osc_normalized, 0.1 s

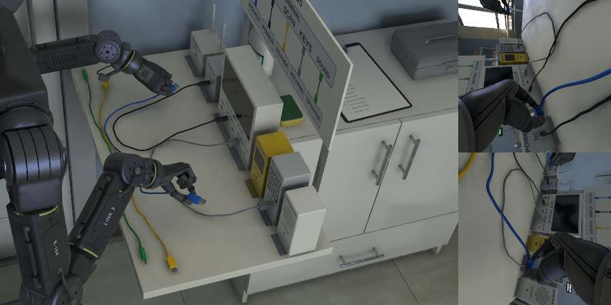R 424 -129 948, 50 -51 -70, 71 70 -1, 5, tips 13 26 104, 13 51 105, 5 38 53, -9 35 47, -18 35 43. L 520 250 926, 68 20 -70, -28 96 1, 6, tips 13 -26 104, 13 -51 106, 6 -38 52, -9 -35 47, -18 -35 43. Base. Camera -84 -1143 2263, 35 60 -72, 90 -42 9

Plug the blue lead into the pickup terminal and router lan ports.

[0.036, 0.014, 0.025, 0.012, 0.002, 0.071, 1.00, 0.000, 0.000, 0.000, 0.000, 0.000, 0.000, 0.000, 0.000, 0.000, 0.000, 0.000, 0.000, 0.000, 0.000, 0.000, 0.031, -0.078, -0.010, 0.011, 0.001, -0.107, 1.00, 0.000, 0.000, 0.000, 0.000, 0.000, 0.000, 0.000, 0.000, 0.000, 0.000, 0.000, 0.000, 0.000, 0.000, 0.000, 0.000, 0.000, 0.000]
